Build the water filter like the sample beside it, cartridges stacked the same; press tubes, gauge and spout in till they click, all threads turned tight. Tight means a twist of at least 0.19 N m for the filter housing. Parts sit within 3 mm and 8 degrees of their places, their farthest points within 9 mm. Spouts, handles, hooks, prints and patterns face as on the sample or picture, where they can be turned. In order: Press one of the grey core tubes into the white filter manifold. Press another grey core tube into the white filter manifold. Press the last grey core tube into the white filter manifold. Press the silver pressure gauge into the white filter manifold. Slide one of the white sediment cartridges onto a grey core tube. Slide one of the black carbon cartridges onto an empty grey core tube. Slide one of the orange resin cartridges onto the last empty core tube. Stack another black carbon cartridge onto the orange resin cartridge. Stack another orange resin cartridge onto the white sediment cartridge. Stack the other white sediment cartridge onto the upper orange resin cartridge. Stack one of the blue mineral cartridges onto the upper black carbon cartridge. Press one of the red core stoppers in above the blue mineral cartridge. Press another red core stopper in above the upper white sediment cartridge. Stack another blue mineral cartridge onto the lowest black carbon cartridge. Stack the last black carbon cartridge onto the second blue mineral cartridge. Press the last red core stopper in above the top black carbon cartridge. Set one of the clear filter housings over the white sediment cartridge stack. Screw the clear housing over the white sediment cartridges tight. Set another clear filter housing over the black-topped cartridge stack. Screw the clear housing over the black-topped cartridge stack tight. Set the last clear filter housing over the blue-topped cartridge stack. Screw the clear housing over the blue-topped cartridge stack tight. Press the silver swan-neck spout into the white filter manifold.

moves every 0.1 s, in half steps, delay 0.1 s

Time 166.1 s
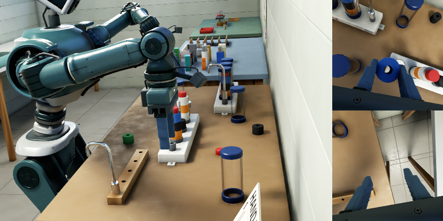C518 R493594479500600500480500402059e424556505 L507600669550587496491500400037e469540744

L473512394500510500500e571458399
L470512393498510501500e564466391
L472512392498510501500e555476386
L475512398500510500500e546486390
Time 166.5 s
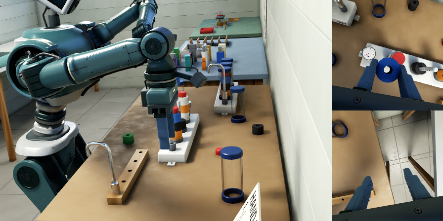C518 R493594479500600500480500402059e424556505 L501603645549587492484500401037e483533721

L477512418500508500500e530490410
L483508442499506498500
L491502469
L498500490498502501500
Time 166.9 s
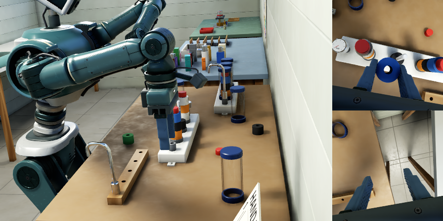C518 R493594479500600500480500402059e424556505 L497605632549587490480500402037e488531706

hold
hold
hold
hold
